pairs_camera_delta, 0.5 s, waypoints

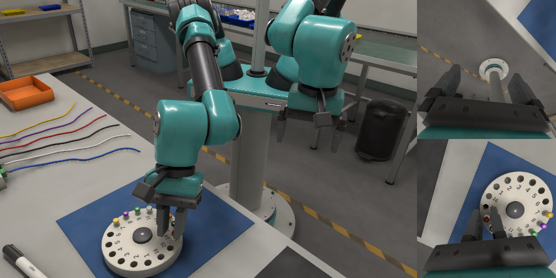R -67 161 579, -8 99 15, -98 -11 17, 19. L 198 -2 639, 0 85 53, -93 -19 30, 94. Camera 500, 0 -85 -53

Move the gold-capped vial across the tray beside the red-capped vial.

R: position x=-73 y=-25 z=+9 rotation rx=-2.1 ry=+3.4 rz=+2.6 | L: position x=+0 y=+0 z=+0
